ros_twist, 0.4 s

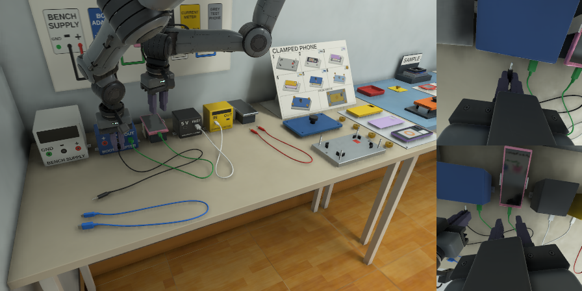R 438 -43 147, 14 -10 -99, -60 -80 0, 29. L 540 66 56, 12 -17 -98, -82 -57 0, 10. Base. Camera 84 792 543, 15 -84 -52, -98 -18 1

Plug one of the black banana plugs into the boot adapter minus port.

right_twist: {linear: {x: 0.000, y: 0.000, z: 0.000}, angular: {x: 0.00, y: 0.00, z: 0.00}}
right_gripper: {position: 0.029}
left_twist: {linear: {x: 0.018, y: -0.028, z: -0.004}, angular: {x: 0.00, y: 0.00, z: 0.00}}
left_gripper: {position: 0.000}
cmd_vel: {linear: {x: 0.000, y: 0.000}, angular: {z: 0.000}}
